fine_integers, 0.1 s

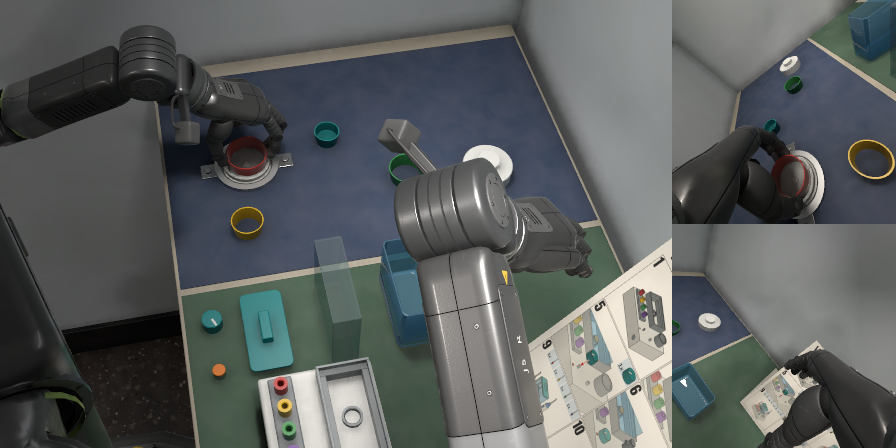R 469 -181 269, 0 0 -100, 100 0 0, 96, tips 15 -12 123, 21 106 124, 4 106 125, -13 107 122, -28 104 102. L 394 257 35, 1 0 -100, -98 18 -1, 52, tips 15 -13 125, 23 -80 126, 6 -80 125, -10 -41 59, -22 -41 54. Base. Camera 92 -471 995, 30 48 -82, 86 -51 2
46937,-18120,26869,-22204,-22187,-1,9600,1495,-1203,12307,2112,10563,12425,395,10632,12533,-1255,10667,12163,-2816,10435,10224,39353,25672,3452,-20118,24102,-104,5236,1526,-1259,12460,2346,-7963,12573,640,-8028,12532,-1032,-4124,5913,-2165,-4100,5365,0,0,0

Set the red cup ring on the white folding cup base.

46961,-18129,26857,-22207,-22189,-1,9600,1492,-1200,12307,2113,10562,12425,393,10631,12533,-1256,10666,12164,-2816,10434,10224,39383,25657,2742,-20118,24104,-100,3776,1541,-1851,12431,2296,-7721,12555,641,-7755,12455,-1055,-4148,5909,-2115,-4099,5351,6,-5,0
